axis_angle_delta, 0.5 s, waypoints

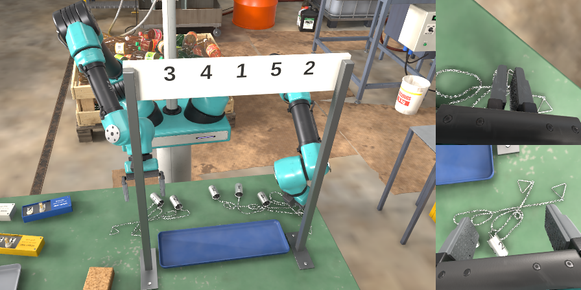R 660 -171 89, 57 2 -82, 3 -100 0, 94. L 728 314 37, -20 44 -88, 91 42 1, 9. Camera 1525 -183 910, -78 21 -60, 23 97 4

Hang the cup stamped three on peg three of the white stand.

right position: 0.0 0.0 0.0
left position: -0.2 0.5 -1.8; rotation: 0.38 0.36 0.85 3.6; gripper: 1.0
